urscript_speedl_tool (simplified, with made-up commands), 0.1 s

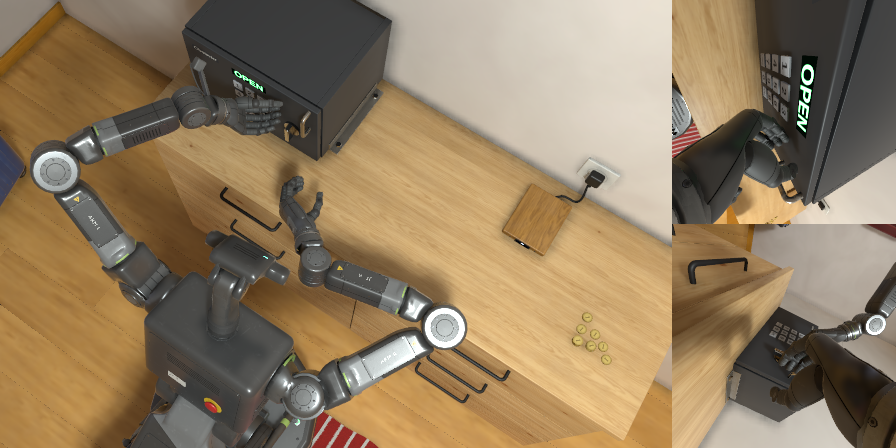R -21 1486 652, 41 29 86, -90 2 43, 36, tips 15 21 124, 21 72 125, 4 72 125, -12 73 122, -28 75 109. L -102 1401 832, 98 11 17, 15 -96 -25, 35, tips 15 -21 124, 20 -71 125, 4 -72 125, -12 -73 122, -28 -75 109. Camera 1585, 3 93 36, 100 -3 0

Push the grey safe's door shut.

right: speedl(in_tool([0.000, -0.001, 0.001, 0.00, 0.00, 0.00]), a=5)
right: rq_move(159)
right: set_thumb([0.000, 0.000, 0.000])
right: set_index([0.000, 0.000, 0.000])
right: set_middle([0.000, 0.000, 0.000])
right: set_ring([0.000, 0.000, 0.000])
right: set_little([0.000, 0.000, 0.000])
left: speedl(in_tool([0.001, 0.000, 0.001, 0.00, 0.00, 0.00]), a=5)
left: rq_move(157)
left: set_thumb([0.000, 0.000, 0.000])
left: set_index([0.008, -0.015, 0.005])
left: set_middle([0.000, 0.000, 0.000])
left: set_ring([0.000, 0.000, 0.000])
left: set_little([0.000, 0.000, 0.000])
